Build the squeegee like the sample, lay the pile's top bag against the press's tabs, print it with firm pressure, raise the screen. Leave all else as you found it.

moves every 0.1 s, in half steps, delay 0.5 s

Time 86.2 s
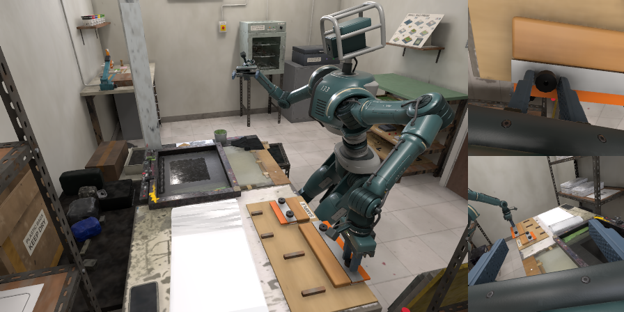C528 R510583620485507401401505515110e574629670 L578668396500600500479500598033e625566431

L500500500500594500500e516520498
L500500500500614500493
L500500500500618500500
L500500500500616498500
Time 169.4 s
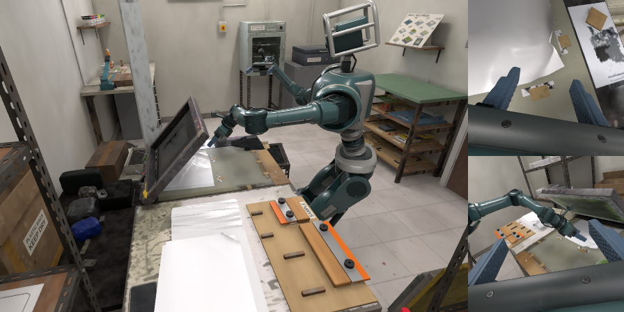C528 R528583648462507408408505539110e603629680 L465656576440577522534499594068e517597493

L474514513503536506500
L477516511501534506500
L479516510501534506500e508562517
L477522505502530504500e511568527
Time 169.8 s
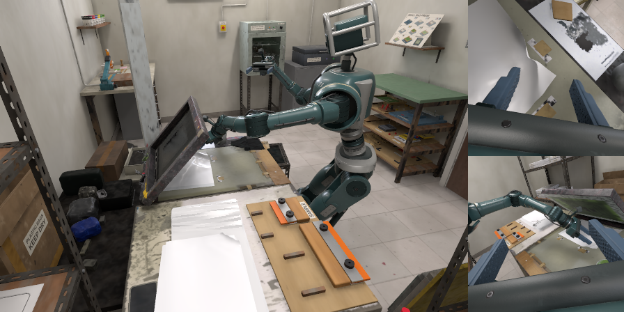C528 R528583648462507408408505539110e603629680 L457662581453573549572499570068e517596493

L474528499500522504500e508554539
L478528498500512502500
L484526498
L492524499
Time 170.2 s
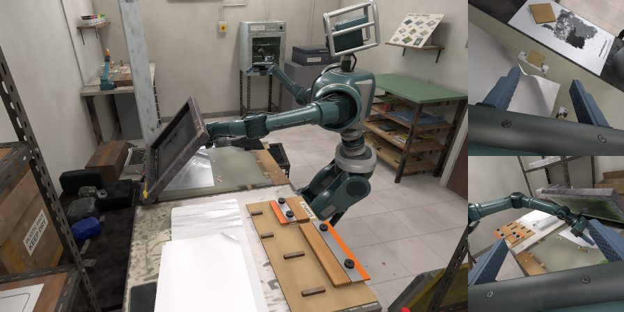C528 R528583648462507408408505539110e603628680 L451665584466571562588501548068e517605497

L498524500
L500526500
L500524500
L500516498
